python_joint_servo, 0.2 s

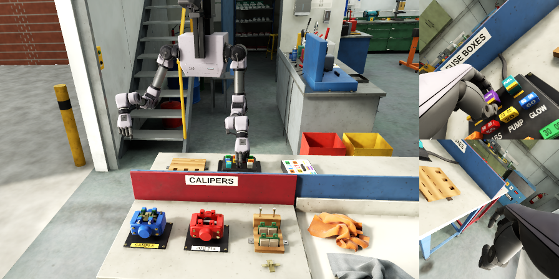R joints 7 24 111 37 -81 -15, 500 -330 149, 0 0 -100, 90 44 0, 24, tips 16 20 108, 23 73 110, 5 43 74, -11 40 66, -27 38 60. L joints 4 3 97 -4 -58 7, 530 304 60, 11 4 -99, -99 -10 -11, 26, tips 15 -27 124, 22 -68 126, 5 -67 126, -12 -43 56, -28 -40 50. Torso joints 604. Base. Camera 1873 482 884, -87 -22 -45, -23 97 -3
right.servo_j([0.130, 0.422, 1.945, 0.645, -1.413, -0.255])
right.gripper.move(0.024)
right.move_thumb(0.016, 0.020, 0.108)
right.move_index(0.023, 0.073, 0.110)
right.move_middle(0.005, 0.043, 0.074)
right.move_ring(-0.011, 0.040, 0.066)
right.move_little(-0.027, 0.038, 0.060)
left.servo_j([0.075, 0.045, 1.691, -0.069, -1.018, 0.119])
left.gripper.move(0.026)
left.move_thumb(0.015, -0.027, 0.124)
left.move_index(0.022, -0.068, 0.126)
left.move_middle(0.005, -0.067, 0.126)
left.move_ring(-0.012, -0.043, 0.056)
left.move_little(-0.028, -0.040, 0.050)
torso.move(0.604)
base.move(0.000, 0.000, 0.000)

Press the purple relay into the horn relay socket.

right.servo_j([0.130, 0.421, 1.944, 0.644, -1.413, -0.255])
right.move_thumb(0.016, 0.019, 0.109)
right.move_index(0.024, 0.073, 0.110)
right.move_middle(0.005, 0.043, 0.075)
right.move_ring(-0.012, 0.041, 0.065)
left.servo_j([0.080, 0.050, 1.745, -0.064, -1.073, 0.116])
left.gripper.move(0.028)
left.move_thumb(0.015, -0.025, 0.124)
left.move_index(0.022, -0.070, 0.126)
left.move_middle(0.005, -0.069, 0.126)
left.move_little(-0.027, -0.039, 0.051)
